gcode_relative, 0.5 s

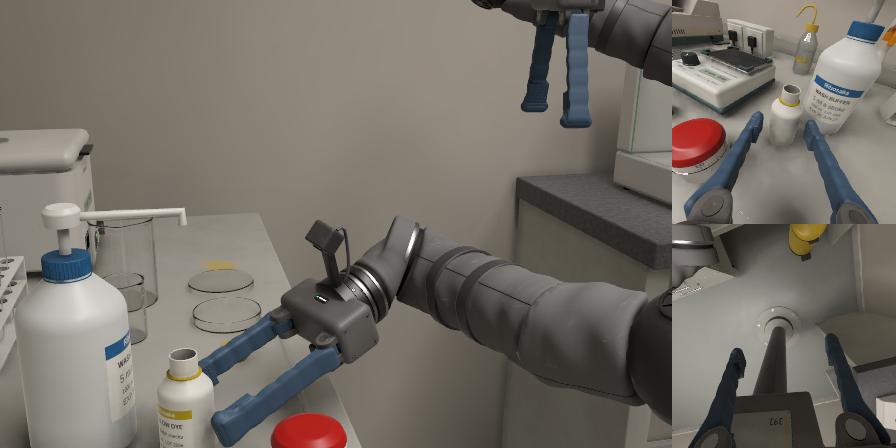R 327 -94 270, 0 0 -100, 7 -100 0, 124. L 707 213 48, 76 56 -34, 59 -80 0, 65. Camera 600 792 384, -1 -96 -28, -100 1 0

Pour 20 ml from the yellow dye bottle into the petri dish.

T2 G91 G1 X15.5 Y10.6 Z-7.4
